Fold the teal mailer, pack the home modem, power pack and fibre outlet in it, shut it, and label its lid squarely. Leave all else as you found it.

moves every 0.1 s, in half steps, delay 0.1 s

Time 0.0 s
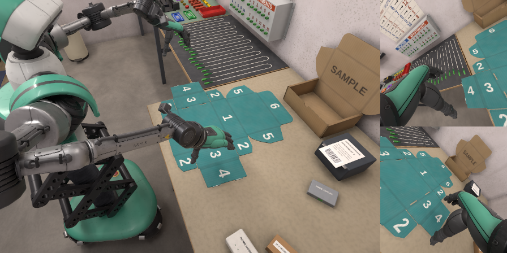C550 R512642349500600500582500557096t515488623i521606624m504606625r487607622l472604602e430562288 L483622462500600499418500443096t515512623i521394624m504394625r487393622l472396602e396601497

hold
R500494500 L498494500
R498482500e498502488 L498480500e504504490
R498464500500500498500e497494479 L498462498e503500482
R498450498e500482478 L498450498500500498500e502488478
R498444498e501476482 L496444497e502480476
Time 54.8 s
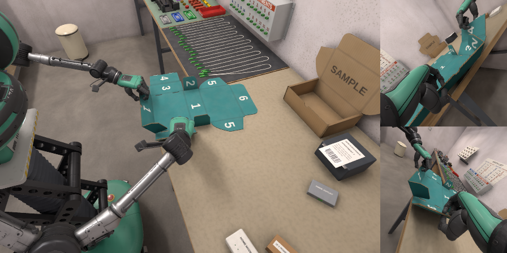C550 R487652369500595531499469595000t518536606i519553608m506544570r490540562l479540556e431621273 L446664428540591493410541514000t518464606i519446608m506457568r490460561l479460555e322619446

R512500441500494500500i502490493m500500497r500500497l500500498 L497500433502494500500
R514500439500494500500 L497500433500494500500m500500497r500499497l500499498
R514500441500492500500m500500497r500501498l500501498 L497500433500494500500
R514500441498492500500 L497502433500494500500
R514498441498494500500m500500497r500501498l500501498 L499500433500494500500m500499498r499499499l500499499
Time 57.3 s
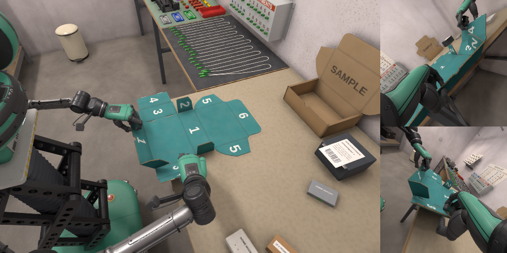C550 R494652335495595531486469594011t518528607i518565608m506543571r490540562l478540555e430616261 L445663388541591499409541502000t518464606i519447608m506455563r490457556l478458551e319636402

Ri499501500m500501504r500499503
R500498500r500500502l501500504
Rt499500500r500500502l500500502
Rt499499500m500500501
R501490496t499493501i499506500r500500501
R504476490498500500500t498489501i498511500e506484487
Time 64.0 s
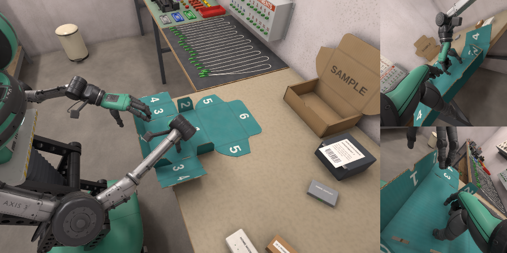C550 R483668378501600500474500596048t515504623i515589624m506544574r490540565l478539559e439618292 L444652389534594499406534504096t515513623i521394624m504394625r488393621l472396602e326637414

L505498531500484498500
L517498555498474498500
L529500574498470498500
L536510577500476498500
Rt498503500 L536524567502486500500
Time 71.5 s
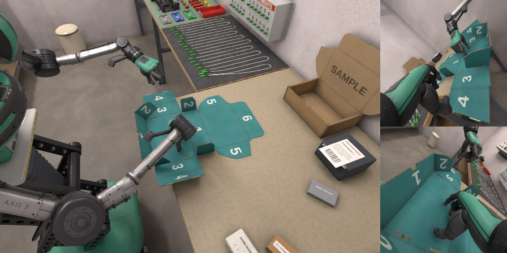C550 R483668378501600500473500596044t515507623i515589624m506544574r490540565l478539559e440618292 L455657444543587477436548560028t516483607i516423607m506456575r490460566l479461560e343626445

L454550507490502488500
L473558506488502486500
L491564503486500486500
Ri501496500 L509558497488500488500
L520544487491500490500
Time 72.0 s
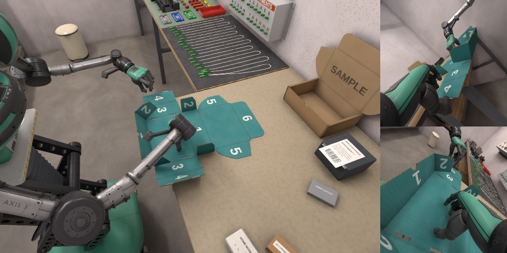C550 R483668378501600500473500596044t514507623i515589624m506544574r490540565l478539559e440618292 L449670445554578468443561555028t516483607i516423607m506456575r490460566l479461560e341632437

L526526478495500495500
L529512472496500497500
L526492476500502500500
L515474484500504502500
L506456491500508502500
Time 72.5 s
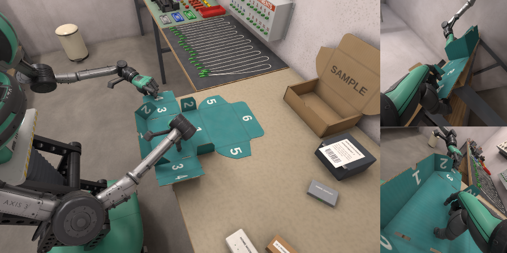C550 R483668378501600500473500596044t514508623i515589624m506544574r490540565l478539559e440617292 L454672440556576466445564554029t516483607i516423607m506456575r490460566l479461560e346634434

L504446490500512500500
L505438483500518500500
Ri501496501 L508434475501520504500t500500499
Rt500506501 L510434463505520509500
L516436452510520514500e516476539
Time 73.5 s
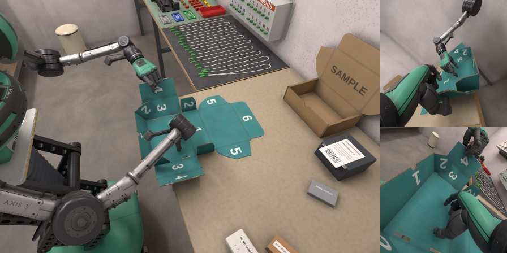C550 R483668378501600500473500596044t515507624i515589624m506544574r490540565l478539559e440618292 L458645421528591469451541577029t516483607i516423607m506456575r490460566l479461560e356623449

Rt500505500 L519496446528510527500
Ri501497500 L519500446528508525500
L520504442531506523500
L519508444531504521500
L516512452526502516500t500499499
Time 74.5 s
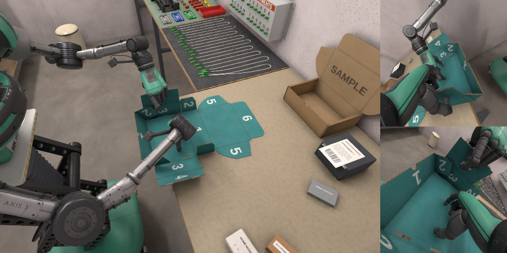C550 R483668378501600500473500596043t514508623i515589624m506544574r490540565l478539559e440618292 L461646406502600497453504588029t516483606i516423607m506456575r491460566l479461559e373619449

L485498565468500485500
L485502565468500485500
L486506563470500485500
L487510557474500486500t500501500
L491510543481500491500
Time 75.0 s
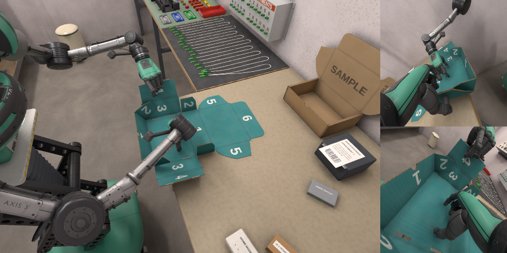C550 R483668378501600500473500596044t514508623i515589624m506544574r490540565l478539559e440618292 L457646421516594471456533583028t516482606i516423607m506456575r491460566l479461560e360621451

L496510526489500494500
Ri501499500
hold
hold
R500502500500502502500 L504500503
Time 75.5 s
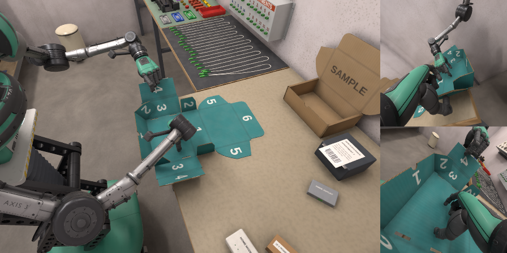C550 R483668378501600500473500596043t514508623i515589624m506544574r490540565l478539559e440618292 L456647425520591464457541581029t516483606i516423607m506456575r491460566l479461560e359622451

R499480504500506502500t500502499i500497496 L505500507
R503448505500512500500t501502493i500492487 L507500509
R506418501502516500500t501506484i500490484 L506498511502500502500
R509404481506522501500t501506485i500497492e511478459 L506498513
R517402460510526502500t500501492i501497495 L508498515
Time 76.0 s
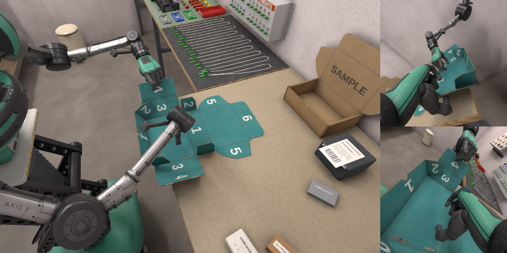C550 R484654377500600501484499599030t516516610i516578609m506544574r490540565l478539559e441615287 L458647427519592465457540581029t516483606i516423607m506456575r491460566l479461560e361621451

R525410435514528502500t499497501i500500499 L508500515
R528426417516526503500t500503501i501494497m500500499r500501499l500500499 L510500516502500500500
R528454401520518501500t500502498i500499499m499500500r500500501l501500500 L510498516
R528478391524508502500t501504498i501497499m500500499r500501500 L510498516502500500500
R523500384528500503500t501500498i500502500m500500501r500500501l500500501 L508500515
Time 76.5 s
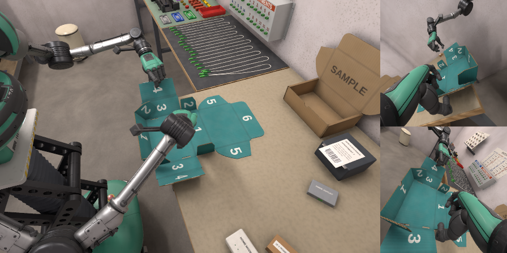C550 R491638354501598520503480598026t516518607i517575607m506544574r490540566l479539559e436613266 L460646432519592466457539581029t516483606i516423607m506456575r491460566l479461560e364619452

R517512381530496501500t500499499 L508498515502500500500
R513524383528492501500 L508500515
R510530388526488500500 L508498513502500502500
R509528410522486500500 L506500511
R504524438516488501500 L505500509502500500500
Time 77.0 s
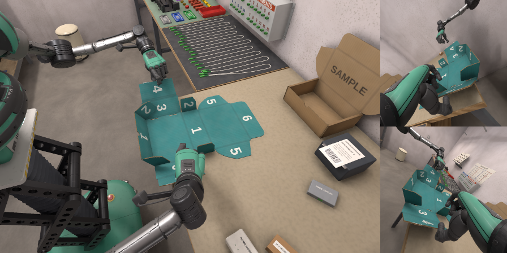C550 R494643328498591542495458591028t516517607i516577607m506544575r490540566l478539560e424614253 L462646435517593466456538582029t516483606i516423607m506456575r491460566l479461560e367618452

R501516470508494501500
R500506490
hold
hold
hold
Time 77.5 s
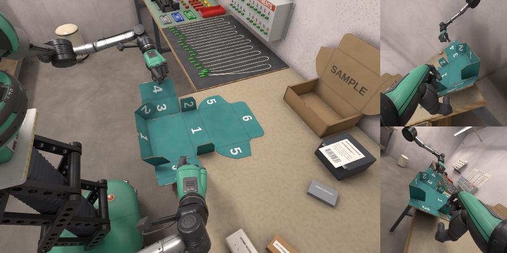C550 R494644325497590544494456590028t516517607i516577607m506544575r490540566l478539560e424615253 L462646436518593467456537582029t516483606i516423607m506456575r491460566l479461560e367618452

hold
L498498500
hold
L498498502
hold
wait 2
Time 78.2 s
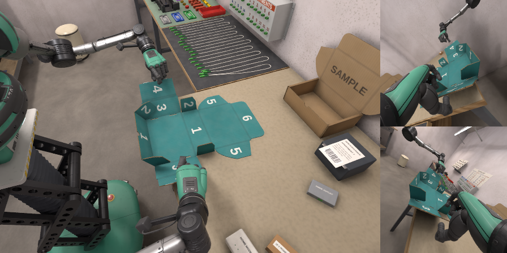C550 R494644326497590544494456590028t516517607i516577607m506544575r490540566l478539560e424615253 L462646436518593467456537582029t516483606i516423607m506456575r491460566l479461560e366618453

R500504502t501505500i500495501 Lt500496500i500505501
R499508504t501510500i501490501 L498502502t500494499i500505499m500500499r500500499l500500499
R499512506t501506499i501495499m500500499r500500499l501500499 L497506506t500499500i500501500r499500500l500501500
R499512508t500499500i500499500r499500500l501500500 L496508510t500498500i500503499l500501500
R496514510t500499500i500497500r500500501 L498510510498500500500t501492498i502510497m500500497r500500498l500500498
R496516510r500500501 L496512510t500501500i500501500m500500501r501500500l500499500
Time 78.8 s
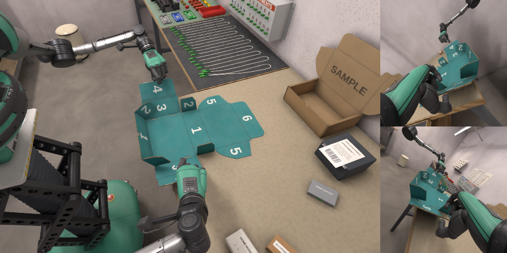C550 R494647327497590544494456590019t517522606i517570608m506544574r490540566l479539560e424616254 L461648437518593467456538582019t516477606i517430606m506456573r490460566l479461559e366618452

R496518510t500504500m500500501 L497512508496500499500t501495499i501504499m500500499r500500499l500499499
R498518512 L497512506496500497500t500501501i499500502m500500502r500500501l500500501
R496518512t501509497i502491496m500500498r500500498l500500498 L500508502496500497500t501497501
R496518512t500501500i500499500m500499500r500500499l500500499 L500506500496500497500t500501500i500500501
R496520510t500501500i500498500m500499500 L501502496496500497500t501495498i501506498m500500498r500500499l501500499
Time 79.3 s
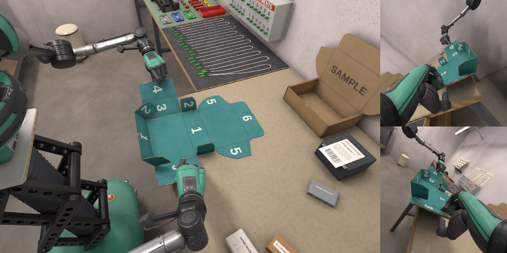C550 R493652330497590544494456590009t517529605i518562606m506544573r490540565l479539559e423618256 L461650439519591464457541581015t517474606i517433607m506456574r490460566l478461559e366619452

R498518510t500498501i499505502m500500501r500500501l500500501 L501502492496500497500t500501500i500501500m499500500r500500501l500500501
R499516508 L504500490t500496499i500504499m500500499r500500499l500500499
R499512506t500502501i500498501 L503500492498500500500t500500501i500500501m500500501r500500501l500500501
Rt500504500i500495500 L501500496t500497501i500504501
R498502502498498500500t501505500 Lt500497501i500504501m500500501
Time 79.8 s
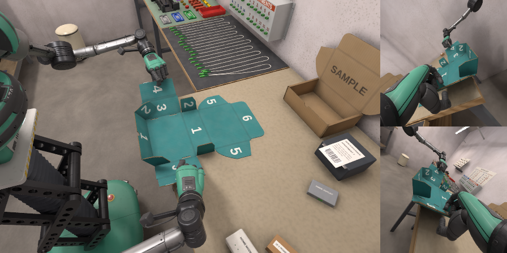C550 R493656332497590544494456590010t517529607i518564608m506543574r490540566l479539560e423619258 L462651437520590462458543580011t517472606i518436607m506457573r490460566l478461559e366620451

R498498500496498499500i501495500 L498500500504500501500t500496500i500504500
R500498500494500499500t500502500i500495500 L500498500506500503500t500496500i500505500
R500498500492500499500t500502500i501495500 L500498500507500505500t500497500i500505500
R500498502488500500500t500502500i501495500 L500498498509500506500t500497500i500505500
R496488510482500499500t500503500i501495500 L501494492515500508500t500497500i501505500
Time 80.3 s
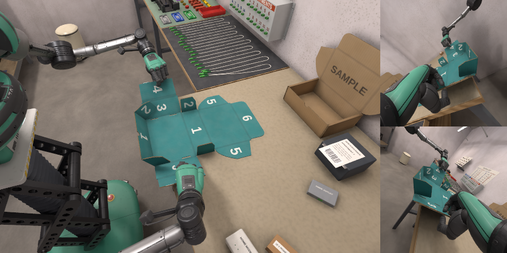C550 R493656332497593538493462592001t518534606i519556608m506543574r490540566l479539560e424618257 L462651437518593466456538582001t517466606i518444608m506457574r490460566l479461560e366619452

R494474521474500498500t500503500i500495500 L504486487522498512500t500497500i501505500
R491464531474500498500t500503498i500496498 L508476477526498512500t500500499i500501499
R490460537478500498500t501511493i502489492m500500498r500500498l500501498 L509472471526500512500t501492495i501509494m500500498r500500498l500500498
R488460539480500499500t503519487i505482485m500500497r500500497l501500497 L510472465524500512500t502483489i503516488m500500497r500500497l501500497
R487460540478500498500t503520486i504481484m500500497r500500497l501500497 L510474465524500514500t503479486i504519485m500500497
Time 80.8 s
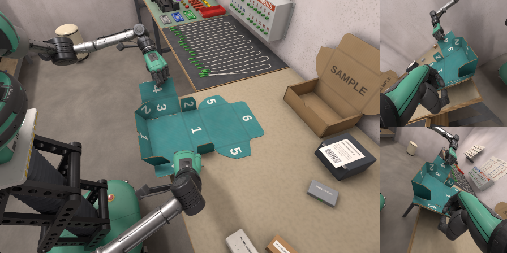C550 R491649338499598520492480598000t517536606i520553607m506543573r490540565l479539559e430613258 L463646432508598485453517587000t517465606i519446608m506457573r490460565l478461559e370615454

R487466544472500497500t503522486i504481486m500500497r500500497l501501497 L510478463526500514500m500500497r500500497l501499497
R486472548468500497500i504482487m500500497r500500497l501500498 L512480461526500514500t503479487i504519486m500500497r500500497
R486478550464500498500m500500497r500500497l500500498 L513486460528500515500m500500497r500500497l500500498
R486484550462500498500m500500497r500500497l500500498 L511490459526500514500i504519485m500500497r500500497l500500498
R488494549464502496500 L511496459526498514500i504520484m500500497l500500498
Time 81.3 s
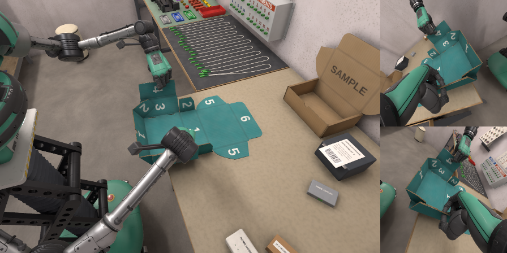C550 R487642349500600493492507599000t517538606i519552607m506544568r490540560l479540555e440609269 L465642423496600508453491588000t517462605i519447608m506456568r491460561l479460555e380611452

R489502545468502497500i504481485m500500497r500501497l500501498 L513504460526498514500m500500497r500499497l500499498
R487508540472500497500 L513508460526498512500
R488512539474500498500 L511514459526500512500m500499497l500499498
R490520535474500498500m500501498r500501499l500501499 L510522465524500512500i504519485r499499499
R491530529476500498500 L508532473522500512500
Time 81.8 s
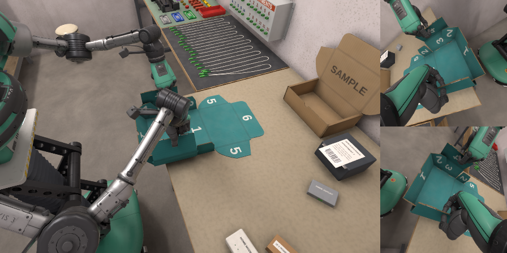C550 R485643358503594467493533594000t516538606i519552608m506544564r490541557l479541552e446607284 L468643414485594530455467583000t516462606i520448608m506455563r491459557l479459552e392609446

R495538517478500498500 L505542485518498511500
R497544508482500499500t505520486r499501499 L501546492515498508500t505479486r500499498l500499500
R500544498486502500500 L500546502511498508500
R503542492492502501500 L499540508507498505500
R505520481506500501500 L495520519494498499500
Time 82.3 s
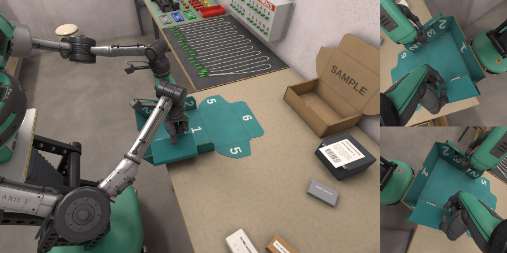C550 R484651360504587451494550587000t516536605i519552609m506545563r490542557l478542551e447607291 L468652412477587545459450576000t516464605i519449609m506455563r490457557l478458551e396609441

R509498471520500503500 L491496529481498491500
R511486459532500505500e484506424 L487486540470498487500
R514482454538500504500e477504415 L486480546464498484500
R515482446540502504500 L483482552464498482500
R515486444540502504500 L483486556466498482500
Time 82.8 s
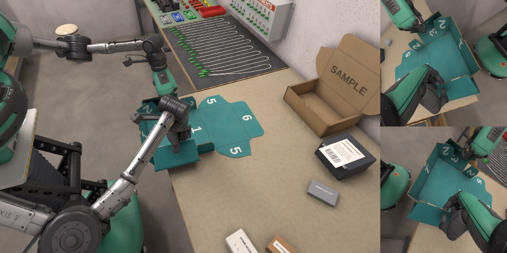C550 R486649352503595470492530595000t516537605i519551608m506545563r490542556l478542551e443608274 L466649420486595527455470584000t516463606i519449608m506455563r490457556l478458551e384611450

R514490450538500504500 L484490550466498482500
R510494461536500504500t504516490i503486488r500501500 L490494539466500482500t504484490i503514488
R506496477526502502500t502506497i501495497 L494496521476500488500t501494497i501505497
R504498490514502500500t500499500i500500501r500499500 L498498510487500494500t500501500i500500501
R502498498506500499500t500498500i500501501r500499500 L500498502494498497500t500502500i500499501
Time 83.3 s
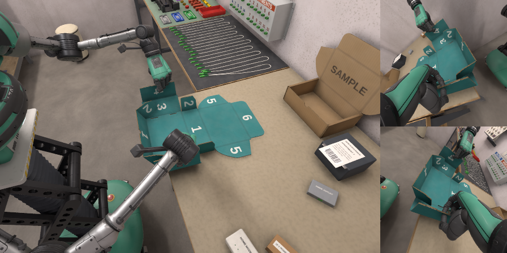C550 R489647344500600497493503600000t516537606i520551608m506545563r490543556l478542551e436610263 L464647428499600502453498588000t516463606i520449608m506455563r490457556l478458551e374613454

R500496498504500501500t500500499 L500496500t500500499
R498476498t500500499 L498476500t500500499
R500452500498500500500t500496500i499504499 L498452500502500500500t500504500i499496500
R500440500494500499500t500490501i498514498m500499505r500499504l500499503 L500440500504500503500t501510501i498486498m500501505r500501502l500500502
R498446500494500499500t500486501i497518499m500500506 L500444500506500503500t500514501i497482498m500502507r500502506l501502505
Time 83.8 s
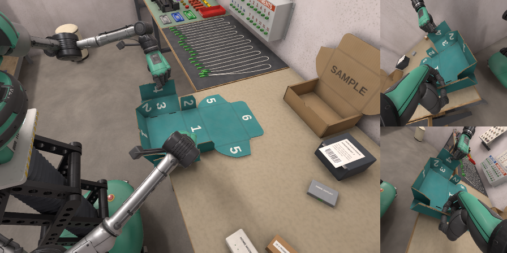C550 R489641344500600499492501600001t516533606i519555608m506545563r490542557l478541551e438608262 L464641428500600501452499588002t516467606i519446609m506455563r490457556l478458551e375611455

R500468500t500486502i498518500m500500506l501497504 L500468500t499514502i498482499m500502508r500501504l500501503
Rt499489502i498512500m500500506r500499505l501499504 L500488500t499511502i498487500m500500506l501502505
Rt500494500m500499505l501499504 Lt499506500i499493500m500499504r500502504
Rt500499499r500500504 Lt500501499m500499503l501501504
Ri500501500m500500502r500500502l500500502 Lr500499502l500500501
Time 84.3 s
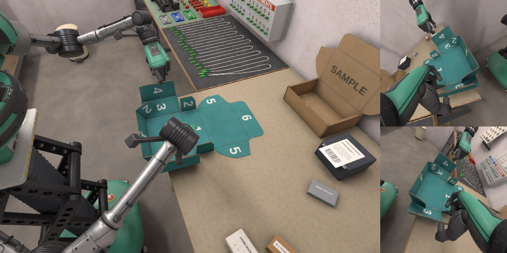C550 R489635344501600497492503600028t516516607i516576608m506544573r490540564l479539558e439606263 L464635428498600503452496588030t515484607i516423608m506456573r490461564l479461558e377609456

Lt501501503i500497506m500500505r500498501
Rr500500501 Lt502508512i500488514m499495522r500500513l501502505
Lt501519516i502478516m498472544r498492539l501501525
Lt500524512i504477509m497449544r496458555l498478546
Lt498519504i505486502m498449526r497435541l493441539
